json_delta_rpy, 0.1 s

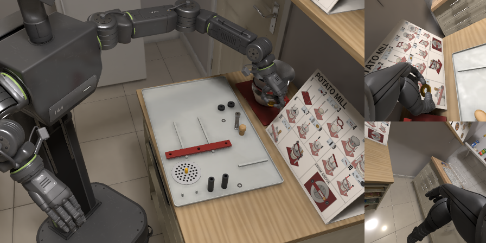R 401 -299 318, 0 0 -100, 100 0 0, 81, tips 13 -10 103, 18 89 104, 3 90 105, -11 90 102, -24 88 86. L 598 443 161, -2 -3 -100, -99 14 2, 11, tips 15 -22 91, 15 -54 92, 5 -38 55, -8 -36 48, -18 -35 44. Base. Camera 848 -521 1012, -38 60 -70, 84 54 0

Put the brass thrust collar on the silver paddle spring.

{"left": {"position": {"x": -7.3, "y": 21.2, "z": 9.1}, "rotation": {"roll": -0.5, "pitch": 0.1, "yaw": 4.2}, "grip": 0.00}}
